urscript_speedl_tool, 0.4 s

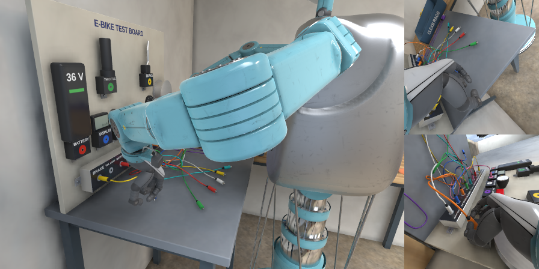R -148 265 1093, -53 82 22, -38 0 -92, 1, tips 17 35 106, 21 57 107, 7 46 62. L -132 339 489, -26 94 -22, -40 -31 -86, 11, tips 18 -28 107, 17 -66 108, 6 -43 74. Base. Camera 429, 1 30 95, 100 -4 0

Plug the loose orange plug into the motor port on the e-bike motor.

speedl(in_tool([-0.016, -0.001, 0.001, 0.00, 0.00, 0.00]), a=5) # right
rq_move(255) # right
set_thumb([0.003, 0.001, -0.001]) # right
set_index([0.000, 0.000, 0.000]) # right
set_middle([0.000, -0.001, 0.003]) # right
speedl(in_tool([0.000, 0.000, 0.000, 0.00, 0.00, 0.00]), a=5) # left
rq_move(224) # left
set_thumb([0.000, 0.000, 0.000]) # left
set_index([0.000, 0.000, 0.000]) # left
set_middle([0.000, 0.000, 0.000]) # left
set_base([0.000, 0.000, 0.000])
